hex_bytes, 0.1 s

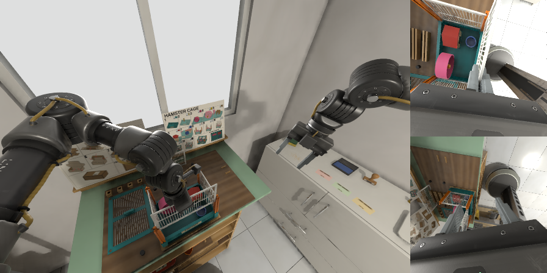R 301 373 342, -31 95 -2, 71 22 -67, 70. L -62 510 246, 21 97 11, 46 0 -89, 4. Base. Camera 1620, 0 63 78, 100 0 0

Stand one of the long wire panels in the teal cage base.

8008008008008008005D37BF8018E6800800800FF9800800800
